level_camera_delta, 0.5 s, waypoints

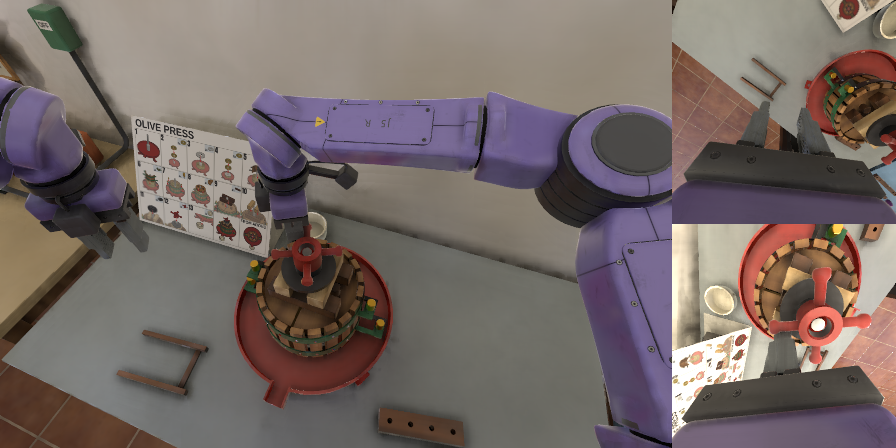R -70 445 331, 1 100 1, 17 1 -99, 0. L -319 401 276, 0 100 -1, 97 0 24, 40. Base. Head 0 52. Camera 754, 0 79 62, 100 0 0

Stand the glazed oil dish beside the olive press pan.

R519459491500490499501 L576568571491449495500 B500500500 E500499
